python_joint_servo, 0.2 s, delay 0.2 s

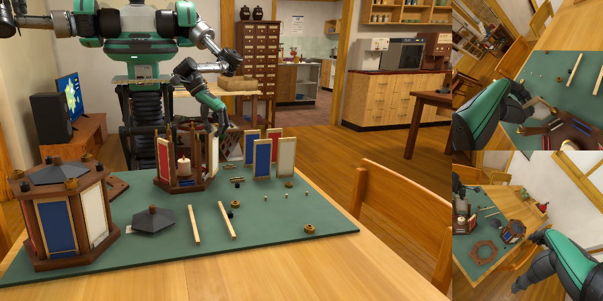R joints 79 72 -40 109 89 -91 14, 444 -303 558, 0 1 -100, 94 35 1, 96, tips 15 -12 123, 21 106 124, 4 106 125, -13 107 122, -28 104 102. L joints 52 31 -60 83 21 -96 98, 560 219 198, 1 -4 -100, -54 -84 2, 7, tips 16 -40 124, 22 -62 124, 4 -61 122, -10 -40 66, -21 -39 60. Torso joints 369. Base. Camera 1469 52 468, -92 21 -34, 23 97 0
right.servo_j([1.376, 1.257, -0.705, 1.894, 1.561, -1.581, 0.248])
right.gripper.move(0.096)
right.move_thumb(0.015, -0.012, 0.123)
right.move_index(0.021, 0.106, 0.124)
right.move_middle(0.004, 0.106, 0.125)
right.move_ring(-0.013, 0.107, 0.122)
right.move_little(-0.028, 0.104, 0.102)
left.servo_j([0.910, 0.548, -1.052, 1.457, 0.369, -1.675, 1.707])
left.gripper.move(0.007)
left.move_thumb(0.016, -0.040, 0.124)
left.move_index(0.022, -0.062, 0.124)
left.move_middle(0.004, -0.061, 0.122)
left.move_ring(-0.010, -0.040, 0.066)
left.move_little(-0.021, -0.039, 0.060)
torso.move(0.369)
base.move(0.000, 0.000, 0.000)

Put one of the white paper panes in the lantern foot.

left.servo_j([0.908, 0.520, -1.050, 1.440, 0.358, -1.708, 1.748])
left.gripper.move(0.000)
left.move_thumb(0.017, -0.054, 0.119)
left.move_index(0.021, -0.056, 0.122)
left.move_middle(0.005, -0.055, 0.120)
left.move_little(-0.021, -0.039, 0.059)
